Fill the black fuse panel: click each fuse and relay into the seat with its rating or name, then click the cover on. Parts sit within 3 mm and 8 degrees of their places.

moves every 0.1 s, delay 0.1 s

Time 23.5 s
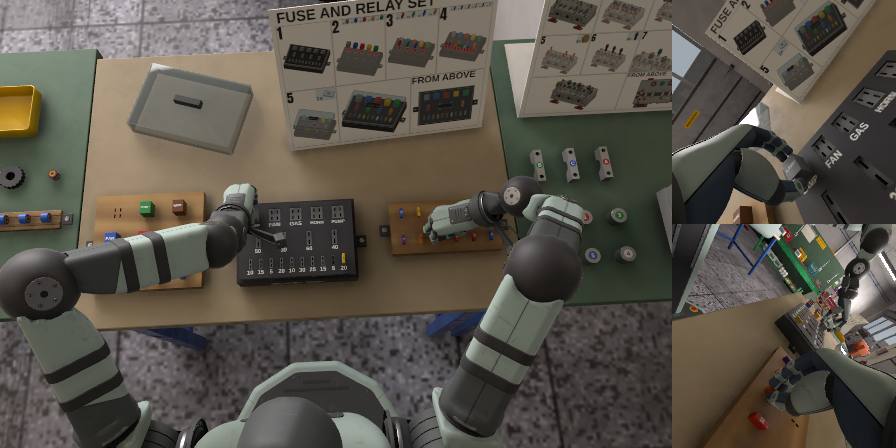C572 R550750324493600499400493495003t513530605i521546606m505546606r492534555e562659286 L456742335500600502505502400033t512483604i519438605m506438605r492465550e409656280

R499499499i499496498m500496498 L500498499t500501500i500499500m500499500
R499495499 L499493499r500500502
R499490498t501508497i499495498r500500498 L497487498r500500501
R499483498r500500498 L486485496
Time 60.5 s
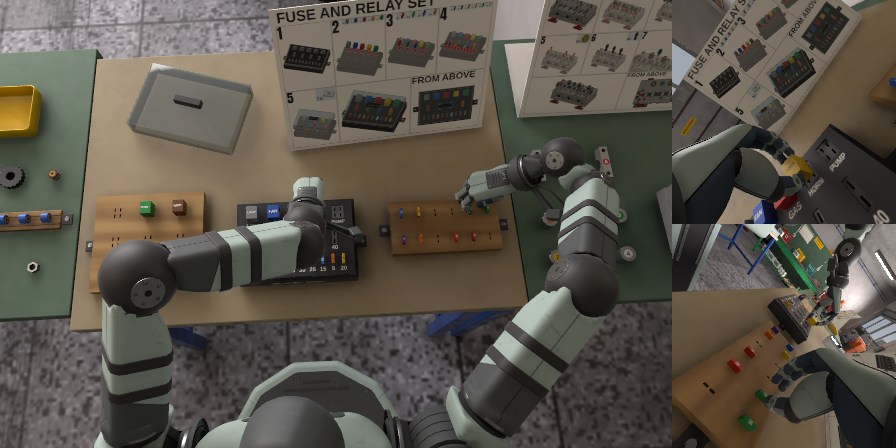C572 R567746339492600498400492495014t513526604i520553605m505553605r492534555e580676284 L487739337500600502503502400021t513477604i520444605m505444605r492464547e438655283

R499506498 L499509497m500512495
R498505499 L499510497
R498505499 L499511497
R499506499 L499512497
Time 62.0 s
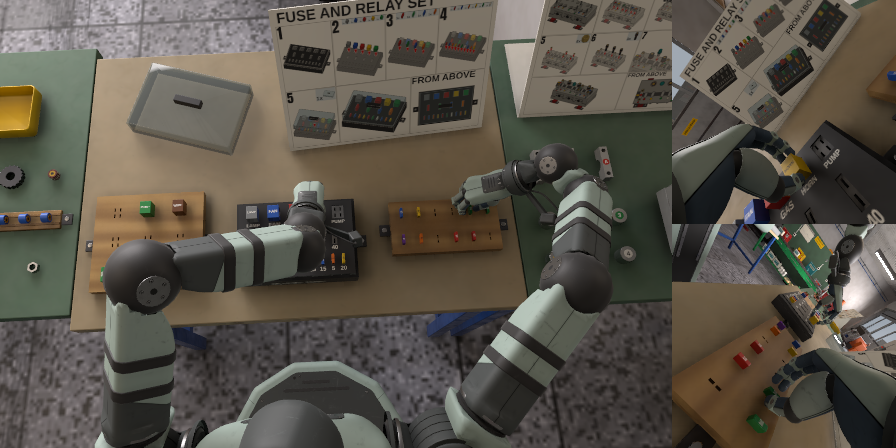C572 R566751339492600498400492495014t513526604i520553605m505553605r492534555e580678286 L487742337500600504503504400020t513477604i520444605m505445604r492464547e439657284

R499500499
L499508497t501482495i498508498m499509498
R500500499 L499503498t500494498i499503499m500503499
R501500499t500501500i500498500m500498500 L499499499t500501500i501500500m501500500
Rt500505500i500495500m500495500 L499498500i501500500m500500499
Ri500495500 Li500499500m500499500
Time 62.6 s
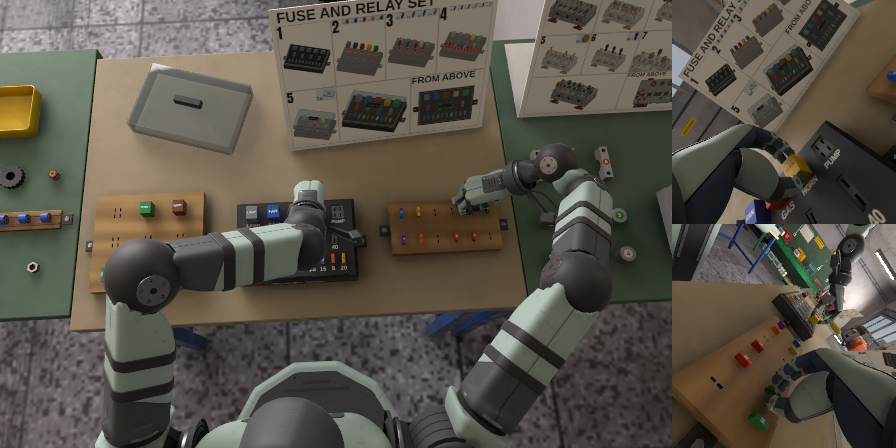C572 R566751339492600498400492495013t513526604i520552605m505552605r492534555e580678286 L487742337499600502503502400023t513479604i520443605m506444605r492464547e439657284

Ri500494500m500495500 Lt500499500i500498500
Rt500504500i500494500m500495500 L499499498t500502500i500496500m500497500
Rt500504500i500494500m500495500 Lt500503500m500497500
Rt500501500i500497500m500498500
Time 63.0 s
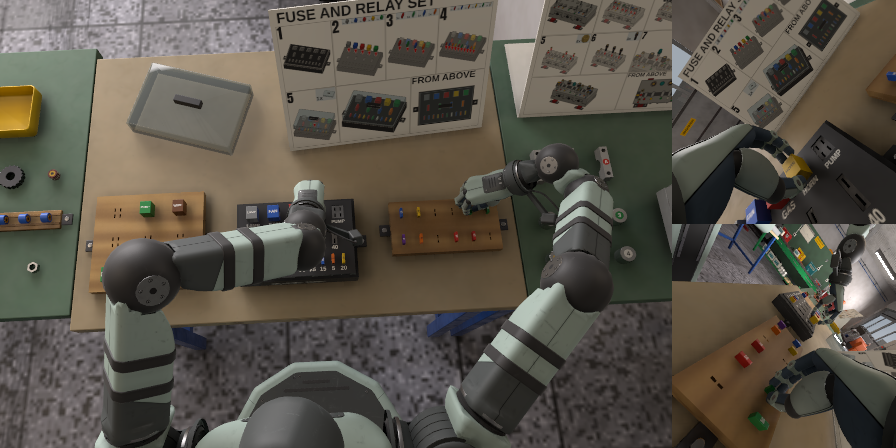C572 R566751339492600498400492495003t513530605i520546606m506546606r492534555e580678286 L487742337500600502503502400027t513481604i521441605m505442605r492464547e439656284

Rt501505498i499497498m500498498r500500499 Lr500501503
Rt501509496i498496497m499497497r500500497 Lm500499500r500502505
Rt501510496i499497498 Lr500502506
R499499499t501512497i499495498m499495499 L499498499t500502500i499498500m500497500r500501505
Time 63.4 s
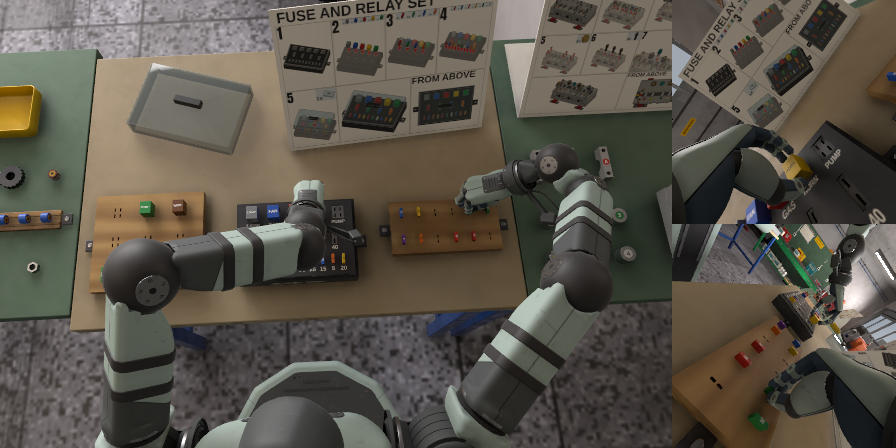C572 R566751339492600498400492495001t513531604i520544606m505545605r492534554e580678286 L487742337500600502503502400031t513483604i521439605m505440605r492466551e439656284

R499495498t501510497m500495499r500500498 L499492499e497500501
R499490498r500500498 L496486499r500500502
R498482498501500500500 L484486499
R495475497i498494498r500500498 L471488499
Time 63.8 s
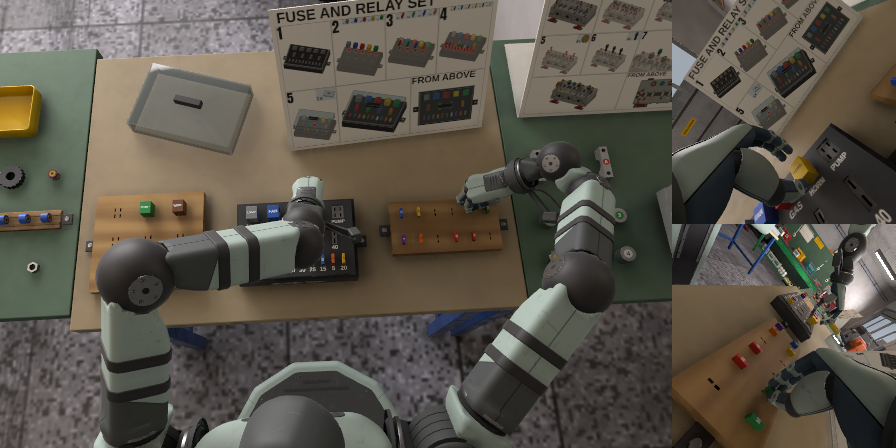C572 R567748339492600498400492495001t512531604i520545606m505545606r492534551e580677285 L486738337500600502503502400034t513484604i520437605m505437605r492466555e438655283

R487468494 L458492500
R477467491 L450497501499499500500
R465476487t501510497r500501498 L447499501
R455488484 L447500501
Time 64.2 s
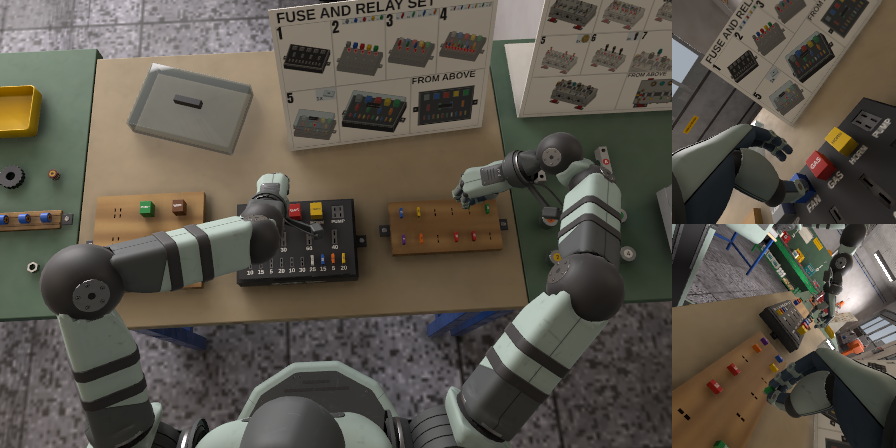C572 R560736337492600499400492495001t512531604i520544606m505545606r492534550e578668282 L469736337500600502504502400035t513484604i520437605m505437605r492466555e423652281

R450495482 L447500501e455505490
R450499482 L448500501500499500500e456508488
R450500482r500501499 L449499501
R450500482 L448499501
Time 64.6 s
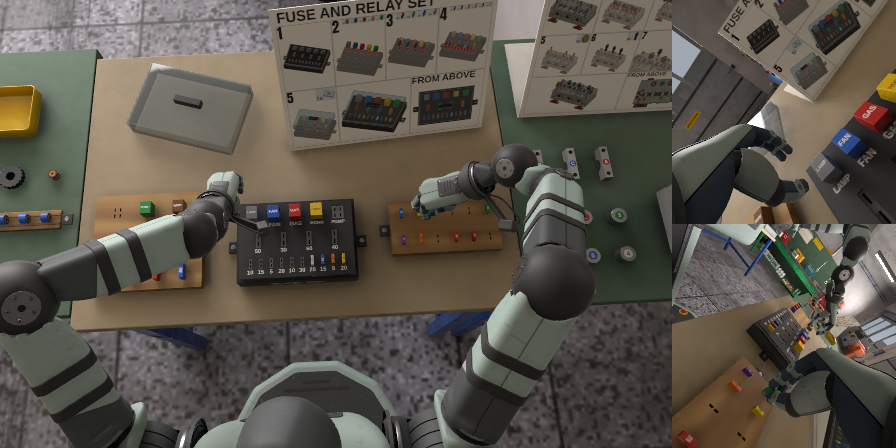C572 R539734331492600499400492495001t512531605i520544606m505545606r492535548e562654281 L447736338500600501505501400035t513484604i520437605m505437605r492466555e404653276

R450499483 L448499501
R450500483 L448499500499499500500
R449500482 L448499501
R450500482 L449500501
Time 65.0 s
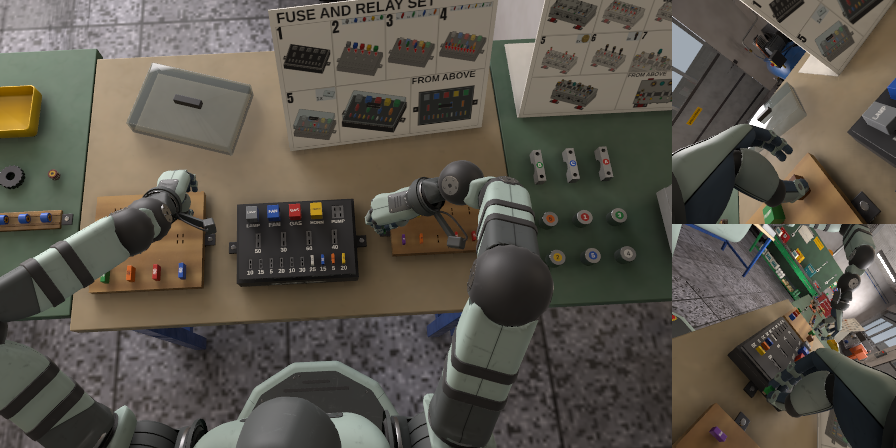C572 R518734324492600499400492495001t512531605i520544606m505545606r492536547e547646279 L425736339500600500505500400035t513484604i520437605m505437605r492466555e388657267

R450500482 L451502501e471518482
R451500483 L456505501
R451501483 L467511501
R454503484 L480514500500499500500
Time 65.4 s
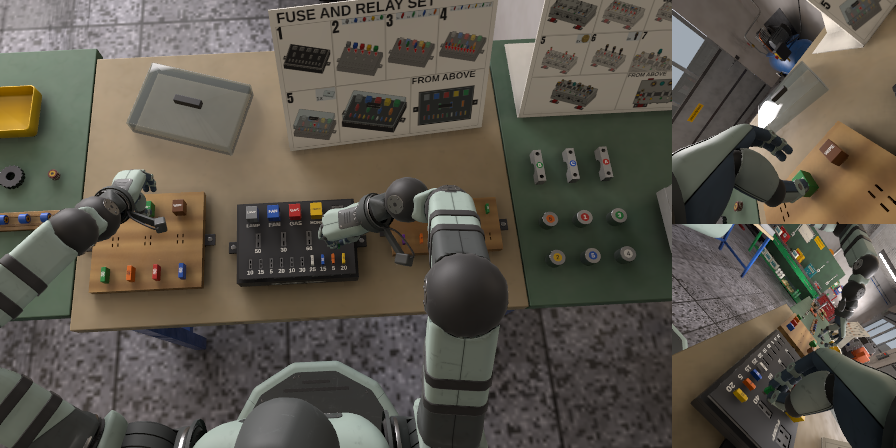C572 R497734317492600499400492495001t512531605i520544606m505545606r492536547e534642276 L405737339500600500505500400035t513484604i520437605m505437605r492466555e375664259

R463509487 L491510499
R473514490
R485515494
R494513497
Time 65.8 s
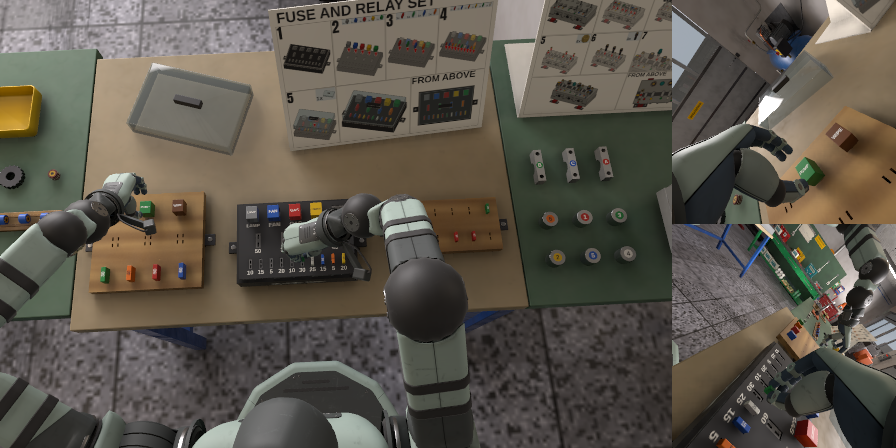C572 R481739312492600499400492495001t512531605i520544606m505545606r492536547e523643274 L401741339501600500506500400035t513484604i520437605m505437605r492466555e373667257

R499508498
hold
hold
hold
hold
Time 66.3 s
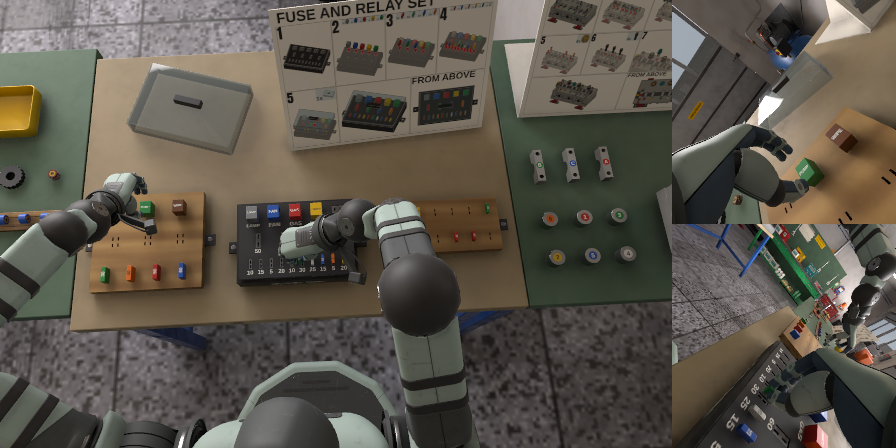C572 R481741312492600499400492495001t512531605i520544606m505545606r492536547e522645276 L401741339500600500506500400035t513484604i520437605m505437605r492466555e373667257

hold
R503500499 L503499499
hold
L503498499
R501499499
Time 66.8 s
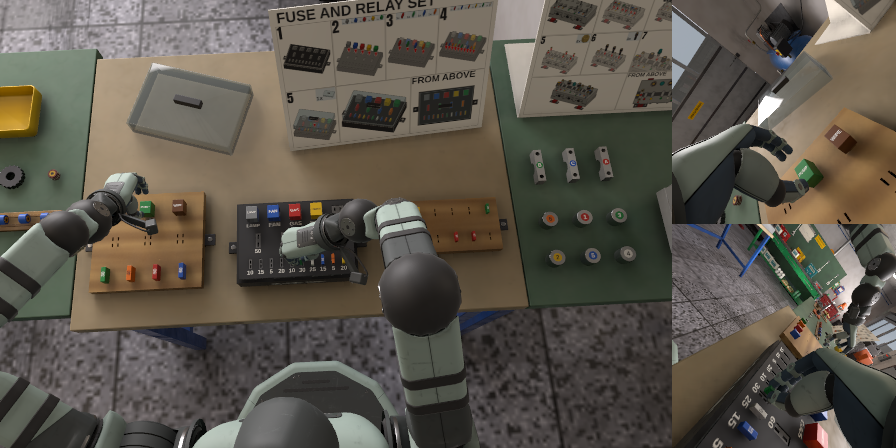C572 R481742312492600499400492495001t512531605i520544606m505545606r492536547e522645276 L402741339500600500506500400035t513484604i520437605m505437605r492466555e373667258

L501499499
R501499499t502511496m499494497
R502500499t502516494i498491497m499492496 L501502499
R503502499500500499500t503519493i498490496m499491495 L501504499
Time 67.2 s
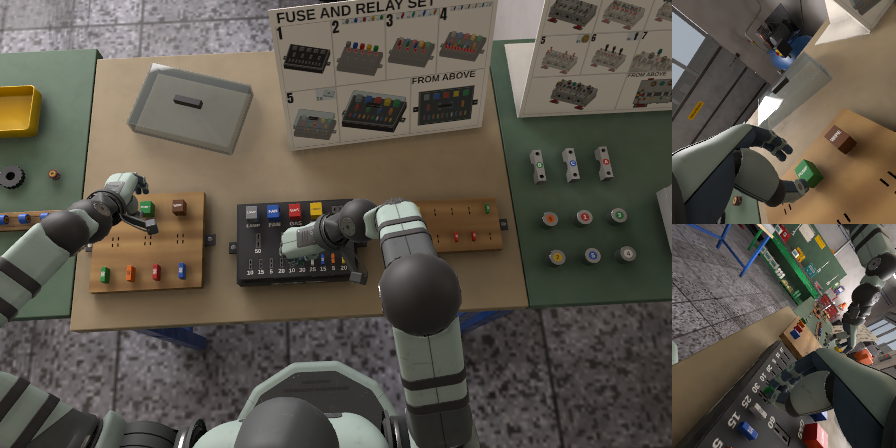C572 R481741312492600499400492495001t513531604i520544606m505545606r492536547e522645276 L402741339500600500506500400035t513484604i520437605m505437605r492466555e373666258

R503504499 L501505498
R502504499500500499500 L500505498
R501505499500500497500 L500505499
R502506498500500495500e497501501 L501505499
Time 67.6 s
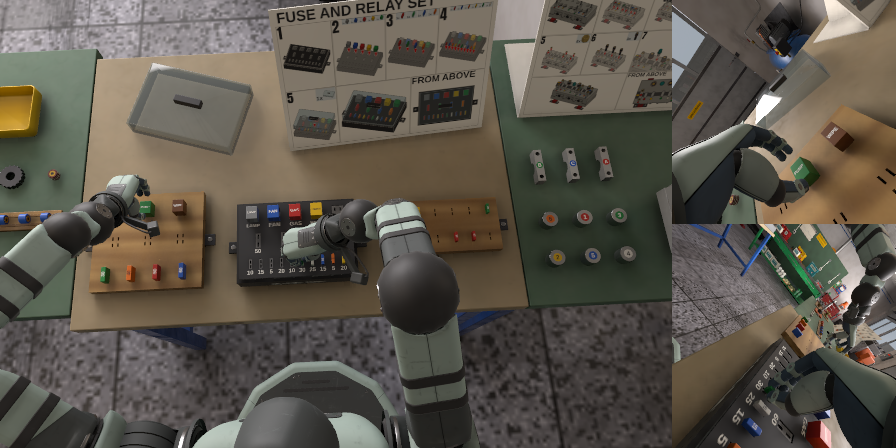C572 R482743312493600499400493495000t513532605i521544606m505544605r492536547e522645277 L402744339500600500506500400035t513484604i520437605m505437605r492466555e373667258

R502505499e500501501 L501503499
L502501499499501500500
hold
hold
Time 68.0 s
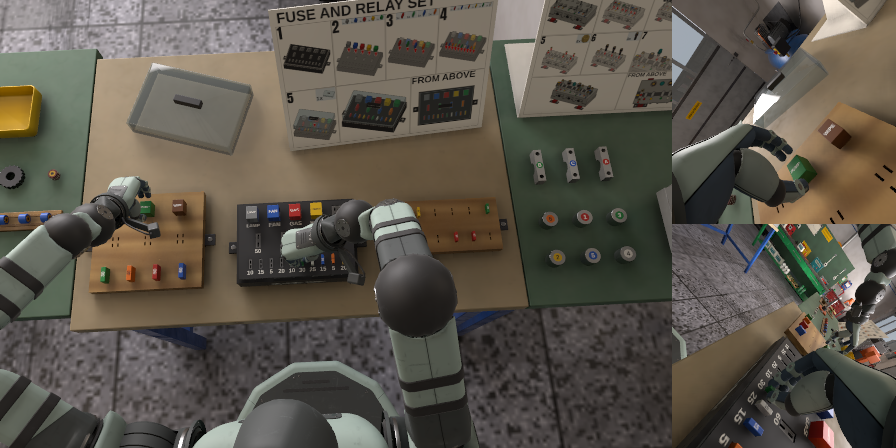C572 R482744312497600499400497495000t513532605i521544606m505544605r492536547e521645276 L402745339501600499505499400035t513484604i520437605m505437605r492466555e373668259

R502505499500500497500 L501502500
R502507498500500496500t502523490i496488495m500491496e499501502 L500505499
R503508498t502524489i496487494m500490495e504502504 L500506499
R504509499e506504506 L501505500
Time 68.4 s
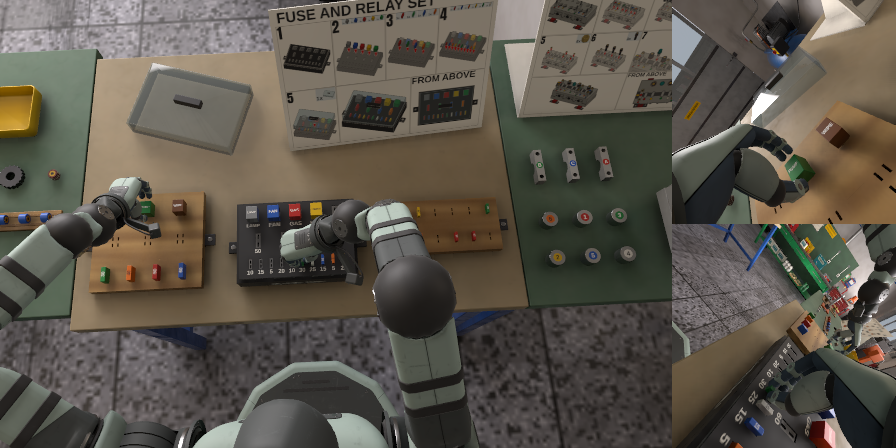C572 R482744312500600499400500495000t513532605i519544606m506544605r492536547e520645276 L401746339501600499505499400035t513484604i520437605m505437605r492466555e373668259

R504509499e503504506 L502503500
Re501503505
hold
hold
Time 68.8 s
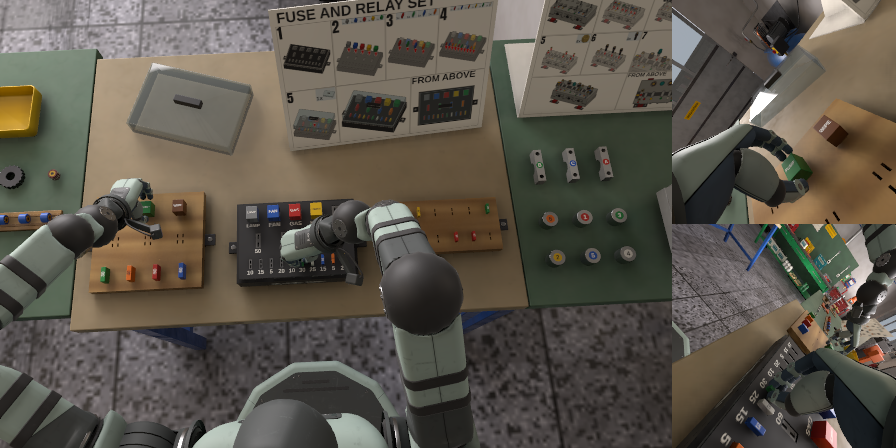C572 R482745312500600499400500495000t513532605i520544606m508544605r492536547e522645277 L402748339501600499505499400035t513484604i520437605m505437605r492466555e373669260

R502503499t502518493i498490496m497492496
R501499499t501506498i499497499m499497499 Lt500498500i500501500m500501500
R501498499500500499500t500499500i499500500m501500500 Lt500495500i500505500m500504500
Ri499501500m501501500
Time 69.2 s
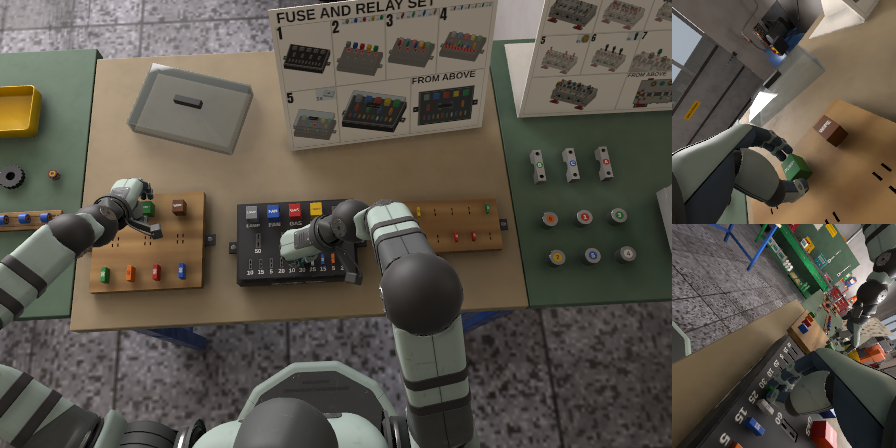C572 R482744312500600499400500495001t513531605i520545606m507545605r492536547e522645276 L402748339501600499505499400034t513484604i520438605m505437605r492466555e373669260

Lt500496500i500505500m500504500
Rt500500499i500501499m500501499 Lt500496500i500505500m500504500
Rt500497499i500503499m500503499 Li500505500m500504500
R501499499t500495499i500504499m501504499 Lt500501500i500499500m500504501
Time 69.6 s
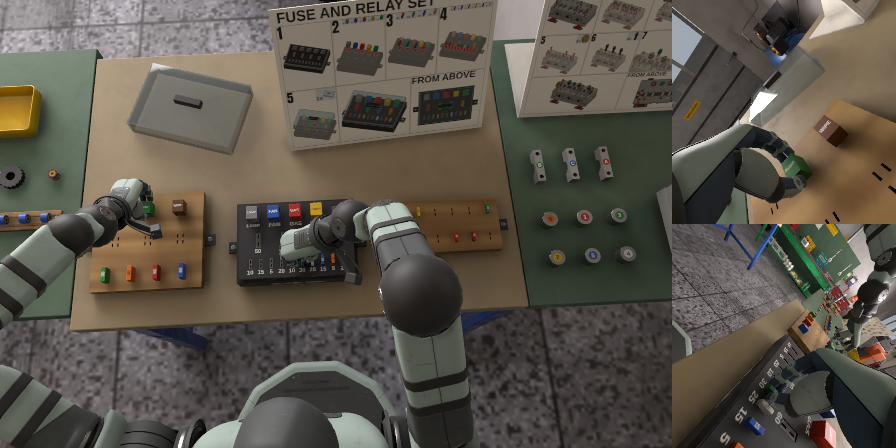C572 R482744312501600499400501495004t513530605i520546606m508547605r492536547e522644276 L402748339501600499505499400024t513479604i520443605m505442605r492466555e373669260

Rt500496500i500504500 Lt500498499i500501499m500499500
Rt500496500i500502500 Lt500493498i500503499m500501499r500500499
Rt500496501 Lt501487497i499507499m500503498r500500497
R502498499t499494501i500504500m500503500r500499502 L501498499t501487497i499507499m500505498
